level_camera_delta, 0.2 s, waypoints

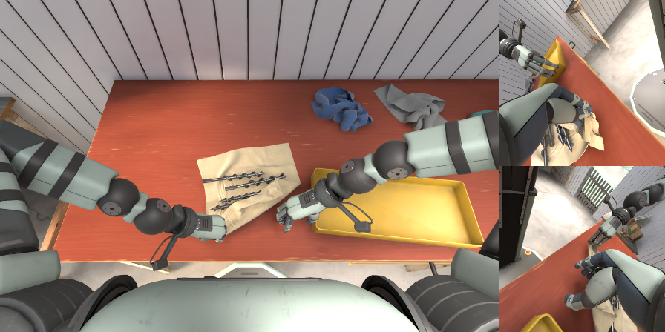R 117 592 150, 0 99 -17, -100 -1 -9, 47, tips 8 8 103, 22 68 109, 3 67 106, -10 67 102. L -87 630 125, 0 100 0, -100 0 -7, 0, tips 12 -41 104, 20 -46 107, 3 -40 106, -11 -38 102. Base. Head 0 62. Camera 1515, 0 88 47, 100 0 0

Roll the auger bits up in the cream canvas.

R483498532506494501506t502499500i498504497m501504499r499504499 L500500500t506463474i495529484m502515491r500501500 B500500500 E501499
